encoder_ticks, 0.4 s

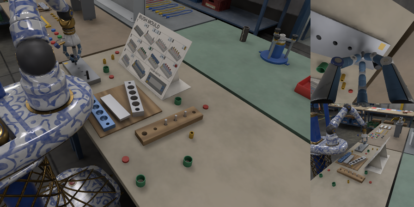R joints -69 46 -27 103 32 38 -47, 370 362 64, 1 2 -100, 32 95 3, 11, tips 0 -12 145, 13 6 146, -13 7 146. Torso joints 576. Base. Camera -172 -701 707, 58 50 -64, 68 -73 3
1260,2570,1746,3215,2414,2476,1511,11,0,-12,145,13,6,146,-13,7,146,576,0,0,2048

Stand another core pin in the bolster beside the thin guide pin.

1256,2493,1710,3280,2400,2495,1478,27,0,-20,146,19,11,147,-19,11,147,577,0,0,2048
